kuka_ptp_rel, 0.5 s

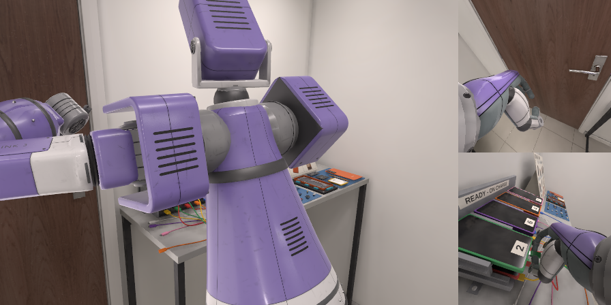R joints 54 -5 -21 76 -32 -116 106, 549 -157 950, 23 -1 -97, -11 -99 -1, 0, tips 17 36 106, 24 57 108, 7 45 62, -10 43 56. L joints 93 76 -68 140 54 -93 111, 419 261 1132, 24 -25 -94, -71 -71 0, 12, tips 18 -28 106, 18 -66 108, 6 -44 74, -10 -40 66. Torso joints 504. Base. Camera -469 435 1428, 74 -62 -27, -64 -77 1

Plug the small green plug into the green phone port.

R: PTP_REL {A1 -0.09, A2 0.05, A3 -0.01, A4 0.23, A5 -0.01, A6 -0.09, A7 -0.05}
R: GRIP(6.9)
R: SET_thumb({thumb_x -1.6, thumb_y -10.5, thumb_z 3.3})
R: SET_index({index_x -1.5, index_y 11.0, index_z 3.0})
L: PTP_REL {A1 0.04, A2 0.02, A3 0.03, A4 0.14, A5 0.03, A6 -0.09, A7 0.08}
L: GRIP(12.5)
